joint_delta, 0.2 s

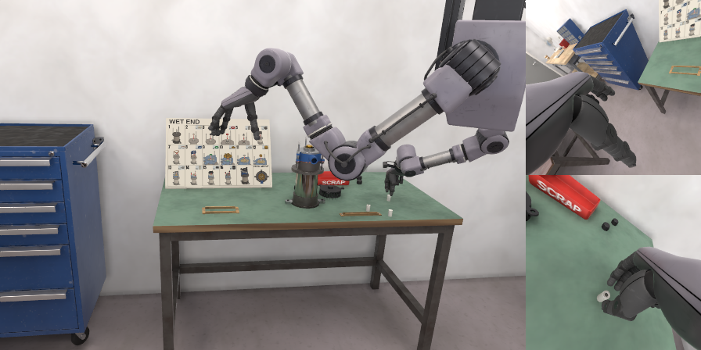R joints -30 35 96 -8 -58 90, 271 -553 47, 0 0 -100, 42 -91 0, 26, tips 15 27 125, 22 68 125, 5 68 125, -11 40 66, -27 38 60. L joints 39 3 105 3 -107 1, 590 285 412, 0 0 -100, -100 0 0, 96, tips 15 12 123, 26 -105 124, 5 -106 125, -16 -106 122, -40 -102 103. Torso joints 518. Base. Camera 32 1279 653, 41 -86 -30, -90 -44 4

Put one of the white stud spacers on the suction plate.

R525474454480528488501t500500500i500499501m500500500r500500500l500500499 L500500500501500500500t500500500i500500500 B500500500
